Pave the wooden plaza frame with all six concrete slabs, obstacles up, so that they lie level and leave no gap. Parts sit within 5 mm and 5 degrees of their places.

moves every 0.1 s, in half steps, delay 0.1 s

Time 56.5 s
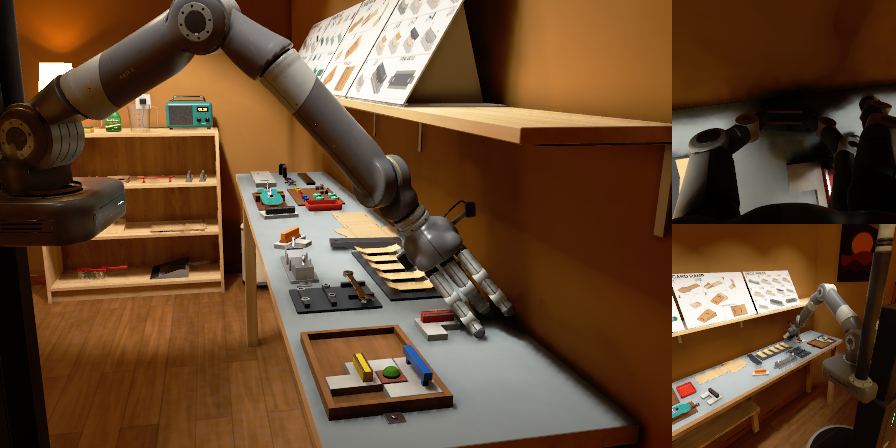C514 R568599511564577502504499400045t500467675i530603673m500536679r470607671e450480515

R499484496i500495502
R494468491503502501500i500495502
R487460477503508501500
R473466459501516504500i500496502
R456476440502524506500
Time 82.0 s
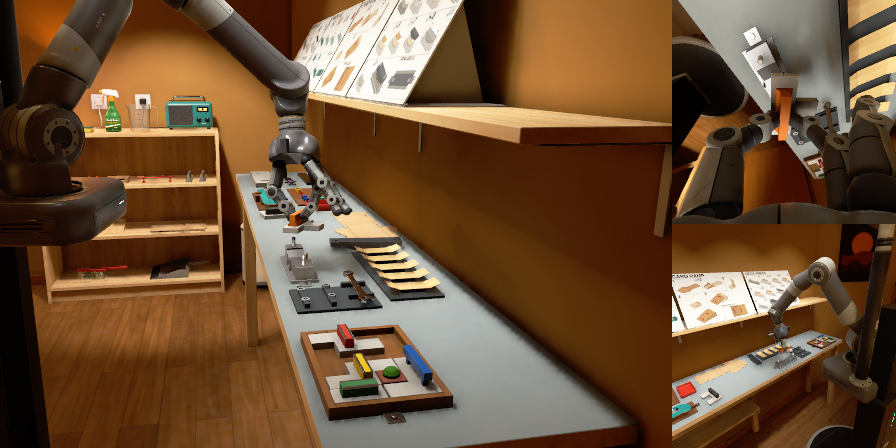C514 R484573569508597475597486479006t500484675i530602674m500514677r470597676e401447570

R520498384498486501500
R520500384498486501500
R520502384500484500500
R518506385500484500500
R520510384500484500500
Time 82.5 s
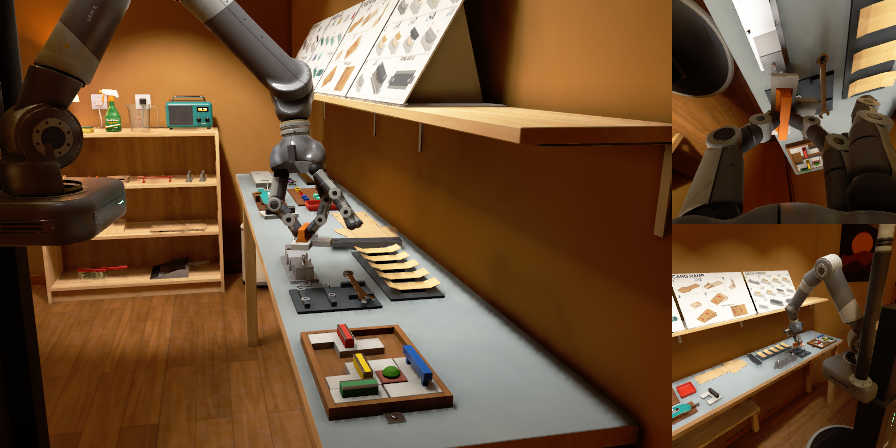C514 R489574536511597477599487494006t500484675i530602674m500514677r470597676e406444557

R520512384503484501500
R518512385503486501500
R518512385502486499500
R518516385502486499500
R518518385502486499500
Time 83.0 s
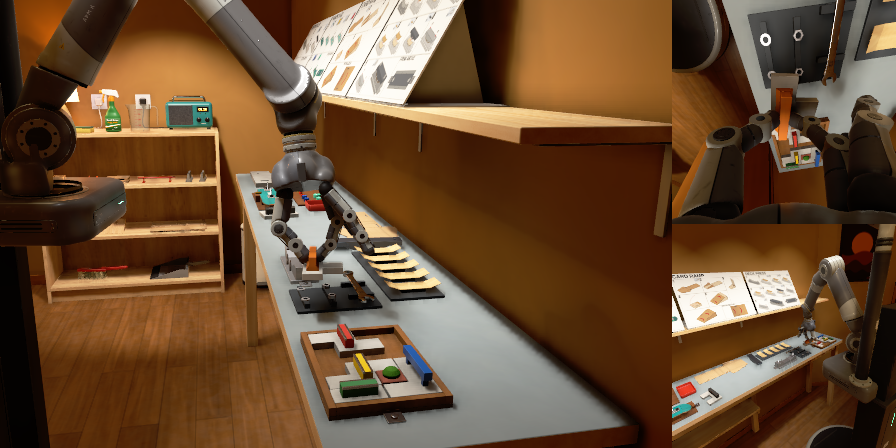C514 R495578504513597481599488508006t500484675i530602674m500514677r470597676e416446541

R520516384502486499500
R518516385502488499500
R518518385502488499500
R517518387502488499500
R517516392502492499500
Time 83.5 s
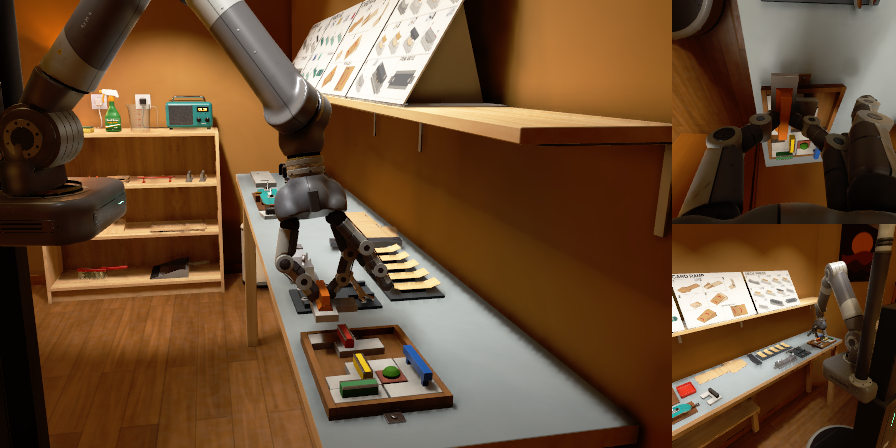C514 R500584472515598485597489520006t500484675i530602674m500514677r470597676e426452521

R514516410500494500500e525528449
R510516434499496498500e520524464
R507518463499498498500
R502520484
R500516496
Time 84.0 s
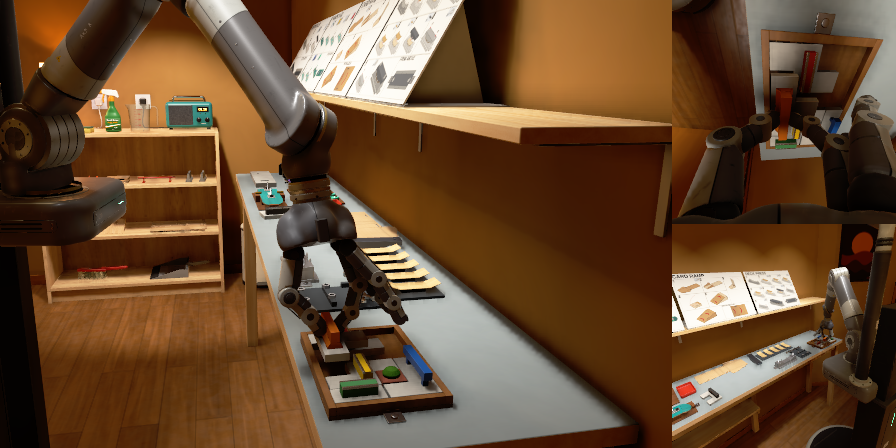C514 R502588456515598486597488523006t500484675i530602674m500514677r470597676e430458512

R500508500
hold
hold
hold
R499502498
R499504498502498499500
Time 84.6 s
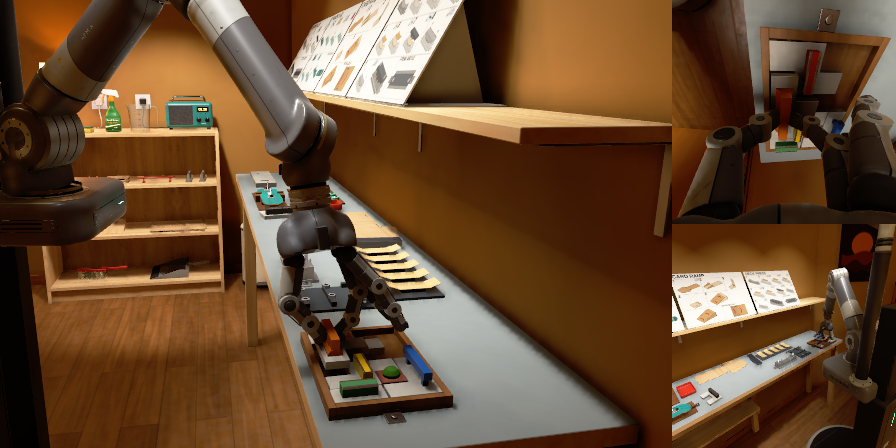C514 R502590456515598486597488523006t500484675i530602674m500514677r470597676e432459511

R499506498
R499508498
R498508501
R500508500
R500510500
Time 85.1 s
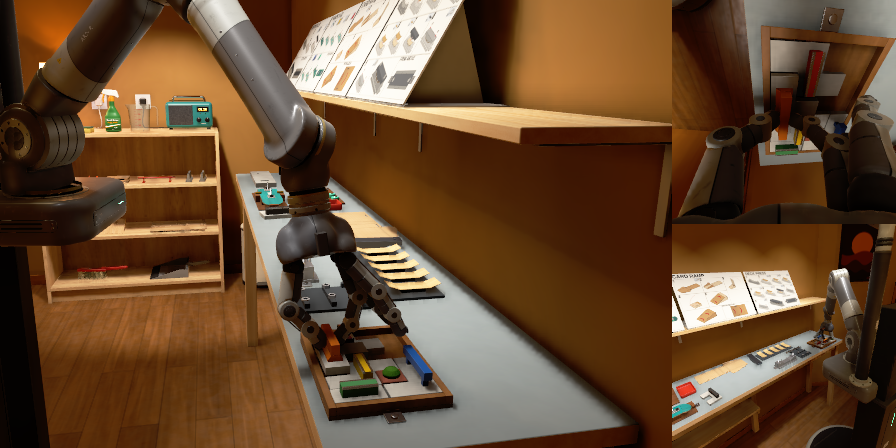C514 R502593455516598487596488524006t500484675i530602674m500514677r470597676e432460510

R500510500
R498508501
R498506501
R500504500
R500502500
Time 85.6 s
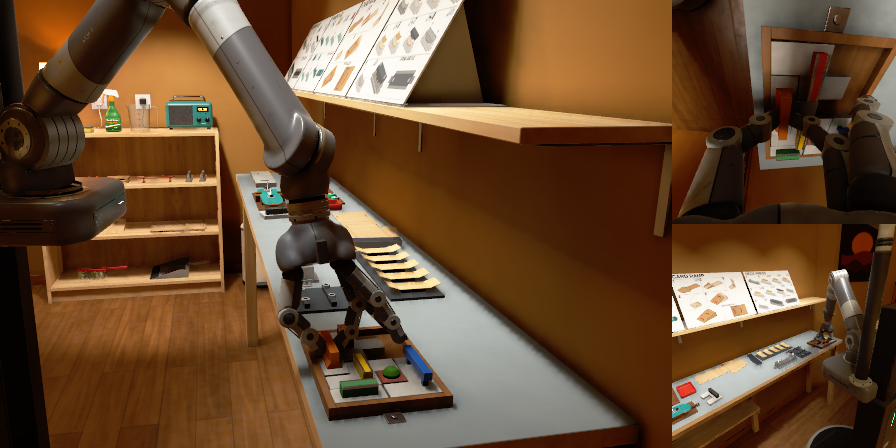C514 R502595455516598487596488524006t500484675i530602674m500514677r470597676e433461509

R500500500
hold
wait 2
Rt500517492i500505497m500474487
R500496500t500506498i500502499m500491497
Rt500499500i500501500m500501500
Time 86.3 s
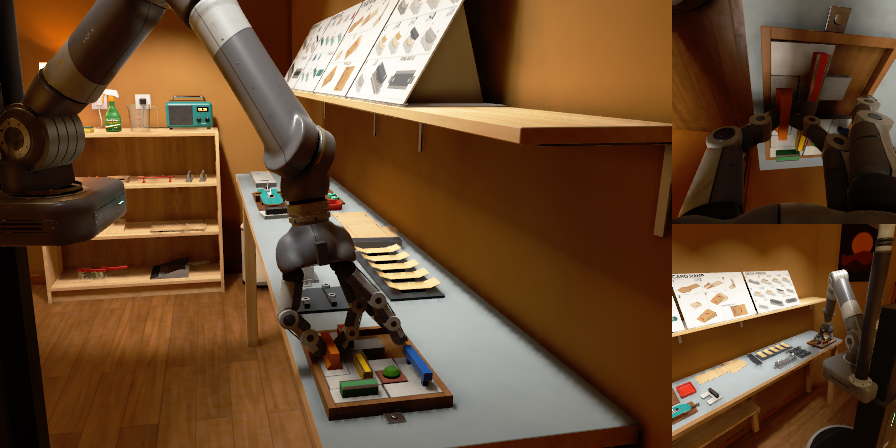C514 R502595455516598487596488524007t500484675i530603674m500514678r470597676e433461509

Rt500498500m500502500
Rt500497500i500499500m500502500
Rt500496499i500498501m500503499
Rt500495500i500511493m500504500r500514492
Ri500516490r500517490
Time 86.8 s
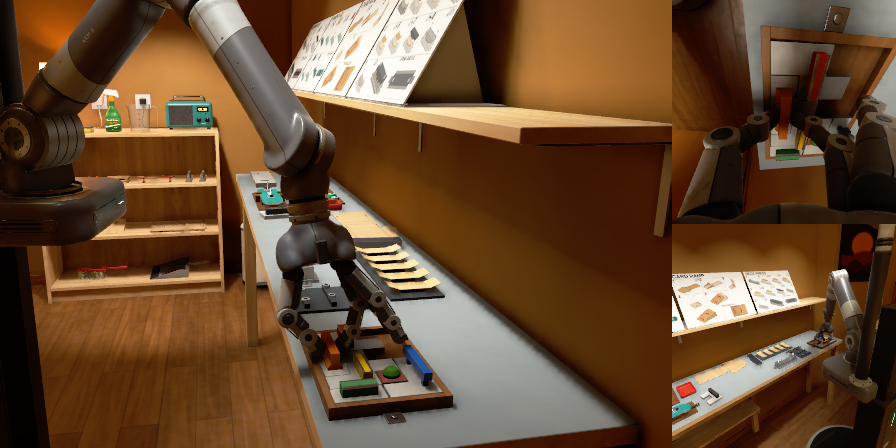C514 R502595455516598487596488524015t500480675i530602674m500518678r470597676e433461509

Ri500512492r500516490
Rt500499500i500507494r500513490
Rt500496500i500505496m500505500r500511491
R500494500t500490500i500505495m500511500r500509493
R500488500i500506495
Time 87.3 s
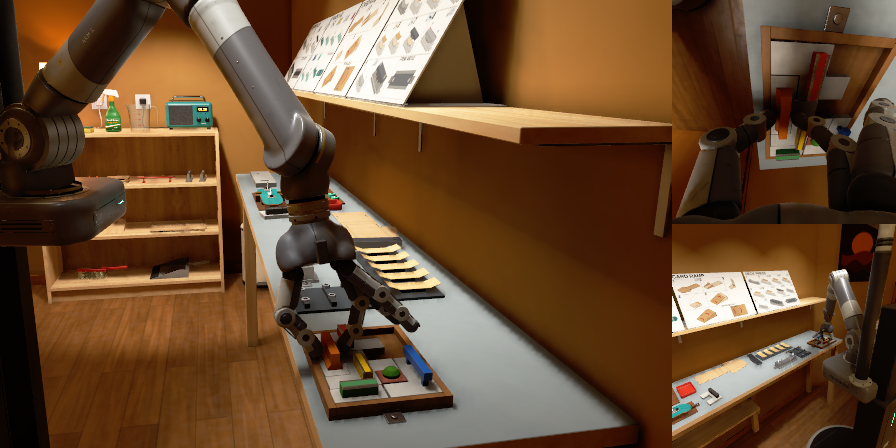C514 R502595455516598487596488524022t500476676i530615665m500521678r470619662e433461509

R499478503i500505496
R499472507r500501499
R495476526500502500500i500505496
R492482549501506497500i500505495
R484484578503508497500i500504496
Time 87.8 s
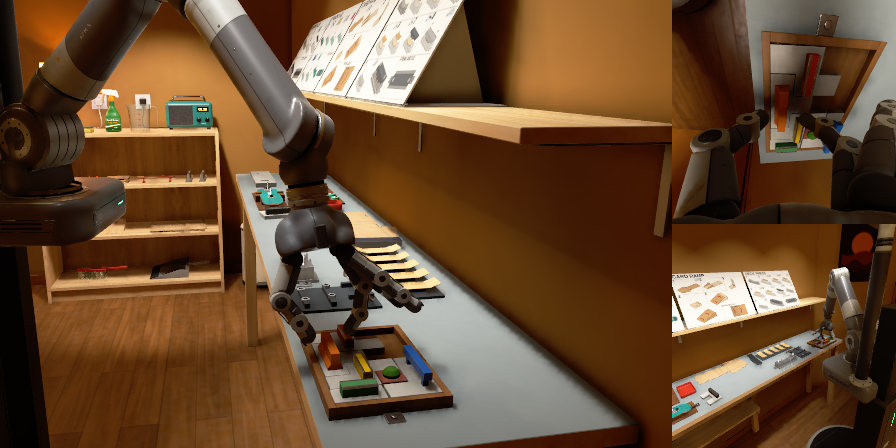C514 R502589459516598487597487523041t500467676i530621661m500531678r470625657e429456514

R479484597503510497500i500504496
R476484611503512497500i500503497
R476484617505514496500
R476484617506516493500
R475486616506518493500i500503497
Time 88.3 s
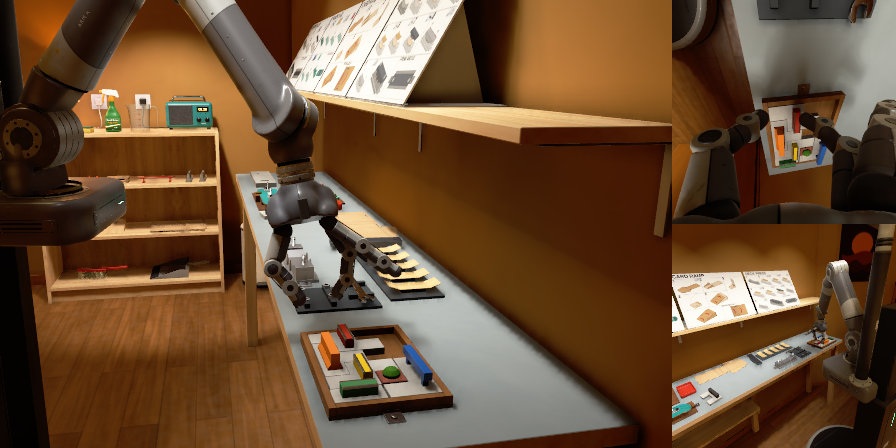C514 R496584488520597488598482511041t500467676i530619662m500531678r470625657e418446530

R475488616507518495500i500503497
R476488617509518494500i500503497
R476488617509518494500i500503497
R473490616509520494500i500503497
R476492613508520493500
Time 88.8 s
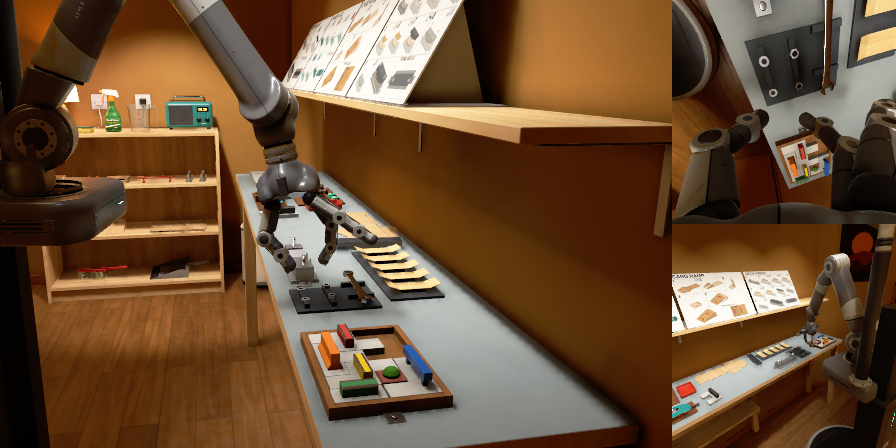C514 R489581521524597490596475491041t500467676i530616664m500531678r470625657e406441544

R476492613510520492500i500505496
R476494611510522494500i500506495
R477494610510522494500
R476496611510522494500i500505496e469498530
R476496611510520494500i500505496
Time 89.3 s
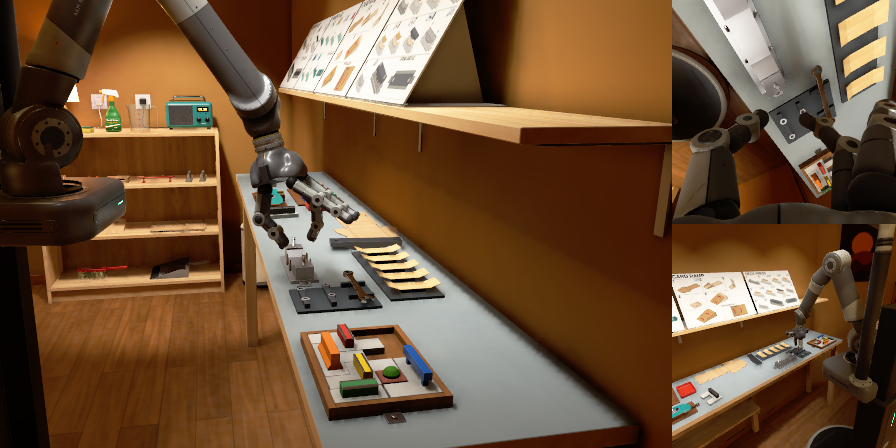C514 R483579552530595493590470469041t500467676i530618663m500531678r470625657e396439555

R478496612512522493500i500505496
R476498617512522493500i500504496
R474498618512522493500
R475500616512522493500i500503497
R475502616514522492500i500503497
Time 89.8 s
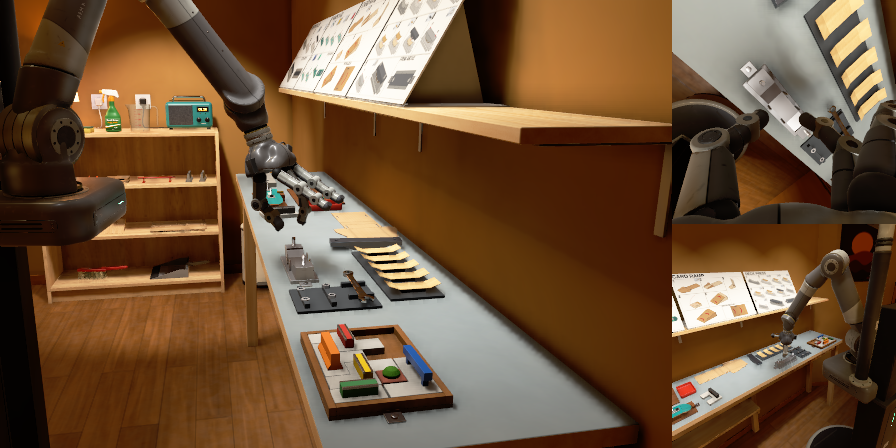C514 R476578585535594496579468448041t500467676i530621660m500531678r470625657e386442570

R475502616514522492500
R475502616512522493500
R475504616513522495500
R476506617515520494500i500503497
R476506617515520494500
